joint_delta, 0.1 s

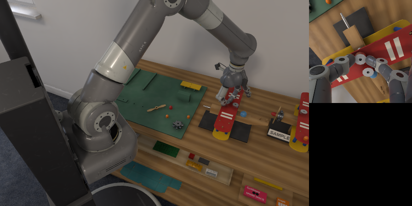R joints -10 40 -18 92 0 59 -30, 655 -34 928, 0 0 -100, 100 0 0, 20, tips 0 -23 175, 30 109 170, 0 21 178, -30 109 169. Torso joints 773. Base. Camera -50 -518 1636, 40 63 -67, 84 -55 -2

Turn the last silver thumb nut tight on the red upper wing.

R468508453500538508608486t500502499i500499500m500496498r500501499 B500500500
